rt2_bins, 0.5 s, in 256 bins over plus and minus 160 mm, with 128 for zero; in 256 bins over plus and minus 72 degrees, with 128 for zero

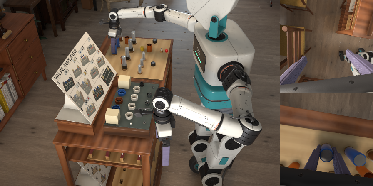R 538 -618 47, 10 -3 -99, -30 -96 0, 35. L 400 441 248, 0 0 -100, 0 -100 0, 128. Base. Camera 546 1246 1233, -7 -76 -65, -99 12 -4

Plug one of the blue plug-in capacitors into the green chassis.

0 127 145 185 128 128 128 206 128 128 128 128 128 128 0 128 128 128
